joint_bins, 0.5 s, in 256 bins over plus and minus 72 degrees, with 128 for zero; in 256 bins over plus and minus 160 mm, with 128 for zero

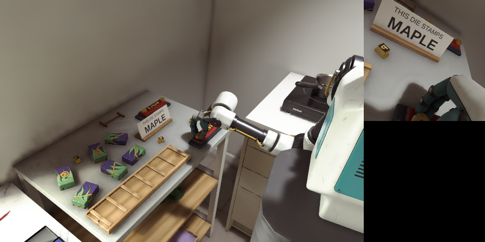R joints 4 16 101 0 -73 30, 462 -352 906, -1 3 -100, 89 -45 -2, 18, tips 16 30 124, 24 63 125, 6 64 125, -10 41 58, -21 40 53. Torso joints 462. Base. Camera 144 561 1654, 33 -75 -58, -90 -43 4

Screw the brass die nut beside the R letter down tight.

155 110 89 81 86 222 10 127 126 129 128 128 128 128 129 129 128 129 127 127 129 126 128 128 128 128
